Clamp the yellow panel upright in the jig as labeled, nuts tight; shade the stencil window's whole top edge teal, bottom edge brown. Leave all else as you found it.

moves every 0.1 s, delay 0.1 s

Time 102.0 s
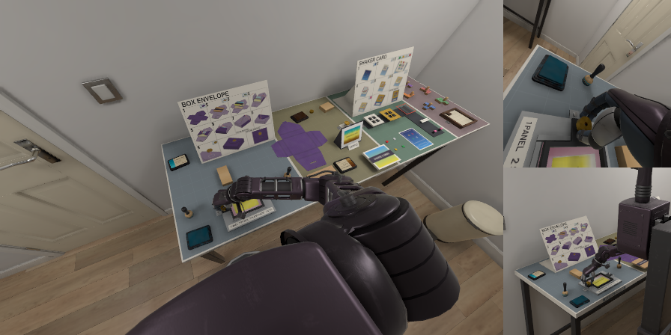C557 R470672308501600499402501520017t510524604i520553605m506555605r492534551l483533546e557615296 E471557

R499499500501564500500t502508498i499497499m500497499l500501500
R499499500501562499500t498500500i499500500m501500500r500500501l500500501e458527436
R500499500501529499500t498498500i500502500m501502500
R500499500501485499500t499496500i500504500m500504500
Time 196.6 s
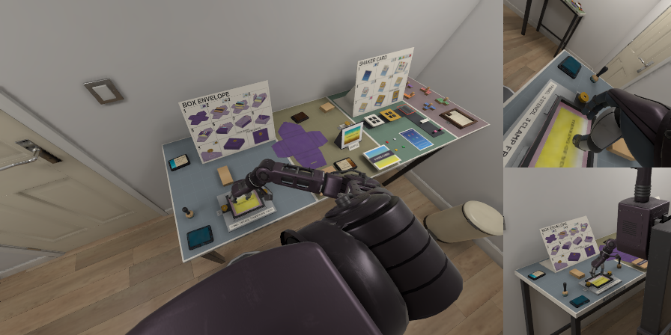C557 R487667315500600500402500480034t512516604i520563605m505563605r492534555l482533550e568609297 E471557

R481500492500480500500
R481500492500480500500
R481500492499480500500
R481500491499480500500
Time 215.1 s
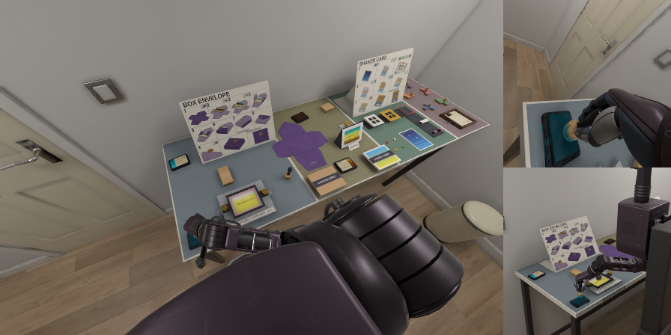C557 R450662283491599505412490546007t513527604i519548605m505545605r491535547l482535542e541631266 E471557

R532493537500507500500t501511496i499493498m500497499
R534498540500507500500t500509497i499495498m500498499
R535500540500508500500i499494498
R534500541500508500500t501508498
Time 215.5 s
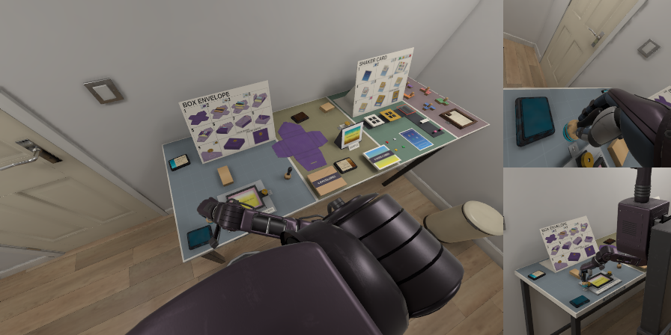C557 R461657297491599505416490554007t513527604i520548606m505546605r491535547l482535542e550628272 E471557

R533502539501507499500m500497499
R531504537501507499500
R525508529500506500500
R517512520500504500500
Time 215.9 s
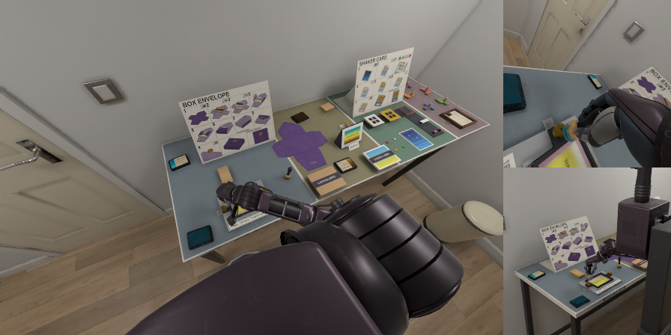C557 R475658312492599506422490562007t513527604i520548605m506546605r491535547l482535542e561623277 E471557

R510518512
R505522507501502499500
R502521503
R500515500
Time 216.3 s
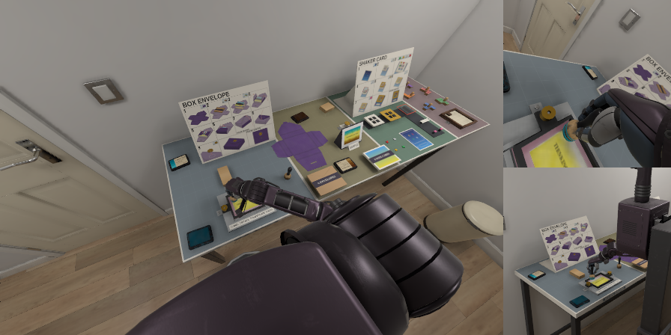C557 R480664319492599507425490565007t513527604i520548605m506546605r491535547l482535542e564621278 E471557

R500509499
R499507499
hold
hold
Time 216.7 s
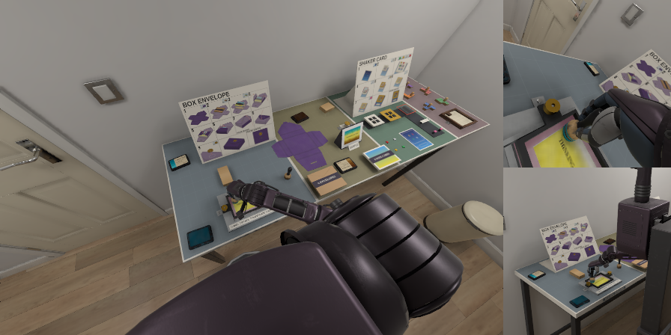C557 R480669319493599507425490566007t513527604i520548605m506546605r491535547l482535542e563622276 E471557

R499500500
hold
hold
R494501503
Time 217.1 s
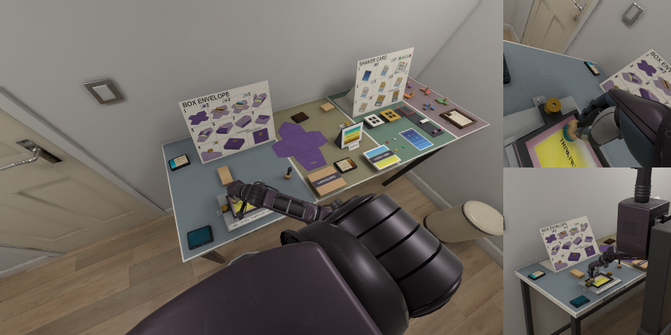C557 R480669319493599507425490566007t513527604i520548605m506546605r491535547l482535542e563622276 E471557

R490501506
R490501505
Rt502510497
R498502499t502509498i500497499m499500500l500500501
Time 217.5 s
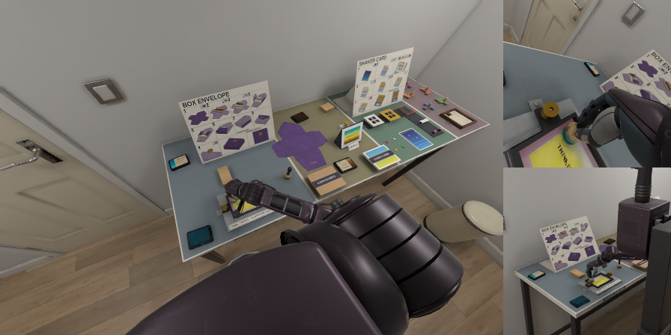C557 R478669320493599507425490566008t513525604i520547605m506545605r491535547l482535542e561623278 E471557

R500502497r500500501l501499502
R499502499r500500502
R499502504t502510497m500499500
R506501508t502511496i498495498
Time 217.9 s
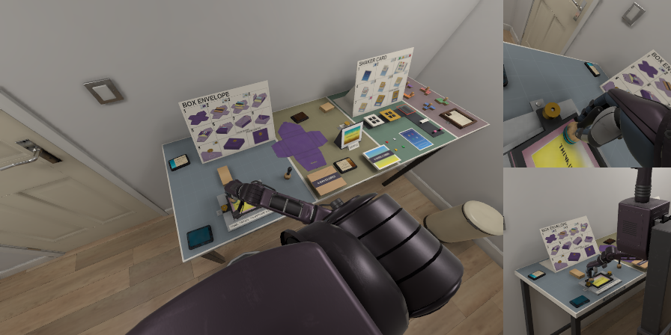C557 R478669320493599507425490566007t513526604i520547605m505546605r491535548l482534544e561623277 E471557

R516501511t502510497
R525502514t501508498i499496498
R530502514i499494498e526481510
R531501512t501508498m500498499r500500499e527480510
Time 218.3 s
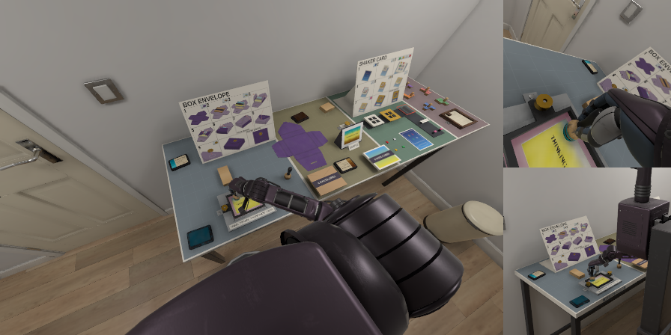C557 R483669323493599507425490566007t514527604i520548605m505546606r491535549l482534544e566620279 E471557

R531501512t501510497m500497498l500501499e525480508
R528501512t501511496i498493497r500501498e521482506
R524501511t501512496m500496498e518484505
R515501506i498492497e511490504
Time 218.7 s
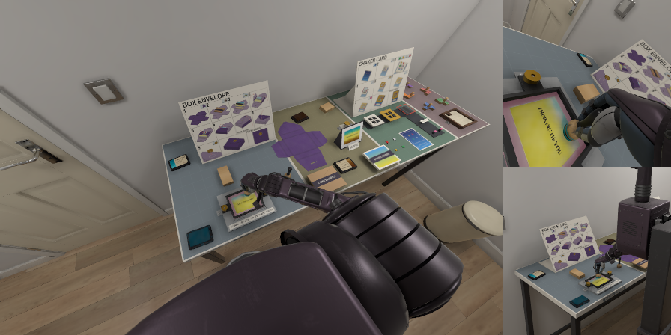C557 R495670328493599507425490566006t513528604i520548605m505545605r491536548l482535544e575613282 E471557

Re505495501
R501500497
R501501495
R500501498
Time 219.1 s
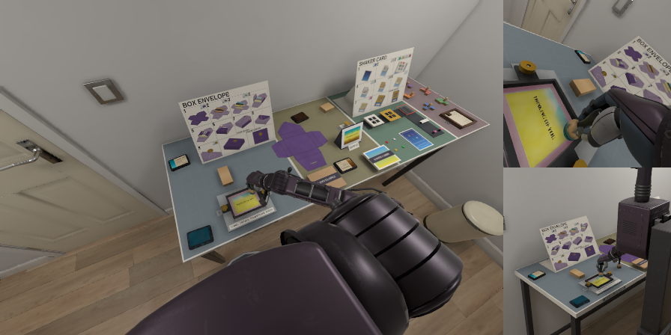C557 R499670330493599507425490566006t513528604i520548605m505546605r491536548l482535543e578610283 E471557

R498501502
hold
R497500502
R495500499
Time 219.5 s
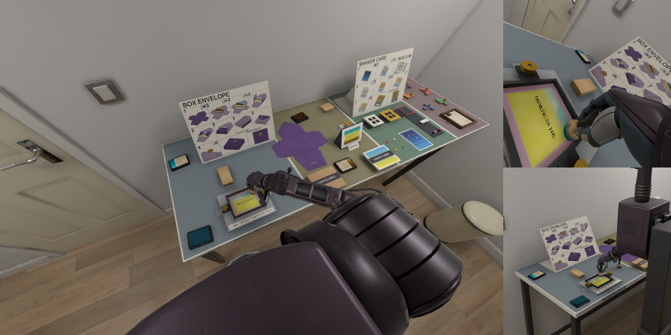C557 R499670330493599507425490566006t513528604i520548605m505545605r491536548l482535543e578610283 E471557

R492500498
R496501499
R501501501
R496501498t501510497i498493497m500498499r500500499l500500499
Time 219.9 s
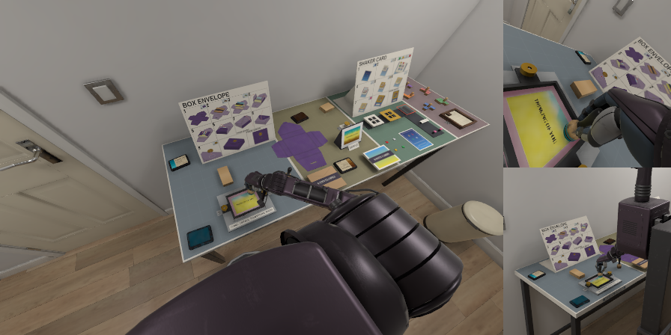C557 R498670329493599507425490566006t513528604i520547605m505545605r491536548l482535543e576611283 E471557

R484501492t501512496i498492497m500497499
R473500488
R469500486t500512496
R468500486
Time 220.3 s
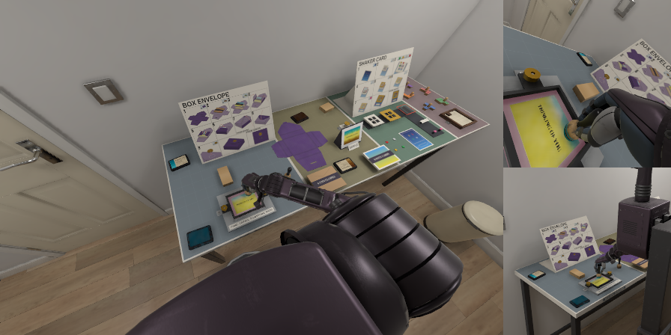C557 R493670327493599507425490566006t514528604i520548605m505545605r491536547l482535542e573614281 E471557

R469501487t500508498i499494498m500499500
R471501488
R474501490t500508498
R483500494t500509497
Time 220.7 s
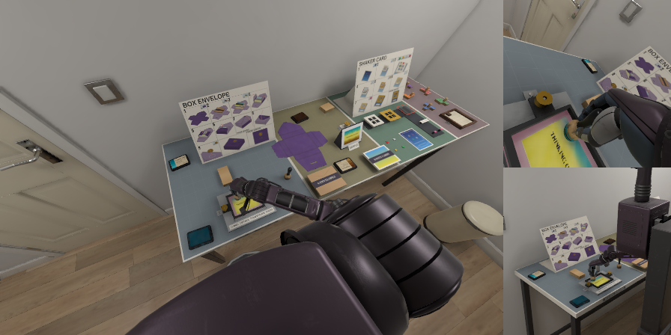C557 R482670322493599507425490566007t513527604i520548605m505545605r491536547l482535542e564621279 E471557

hold
R500501497
R502501495t500510497i498493497m500498499
R500501498t500511496i498492497m500497498
